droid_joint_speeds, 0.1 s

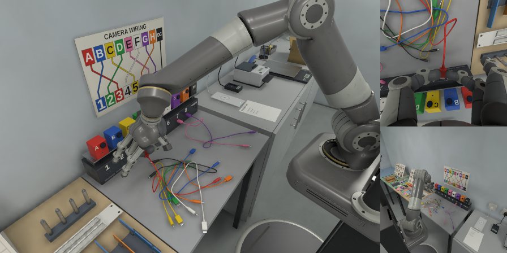R joints -36 34 16 91 -40 54 -38, 526 461 1011, 27 6 -96, 1 100 7, 9, tips 0 -18 159, 30 94 177, 0 14 161, -30 95 176. Torso joints 773. Base. Camera 1 725 1558, 59 -54 -60, -67 -75 1

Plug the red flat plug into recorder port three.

[0.35, 0.25, 0.14, 0.09, 0.04, -0.52, -0.56, 1.00, 0.000, 0.000, 0.000, 0.000, 0.000, 0.000, 0.000, 0.000, 0.000, 0.000, 0.000, 0.000, 0.000, 0.000, 0.000, 0.00]
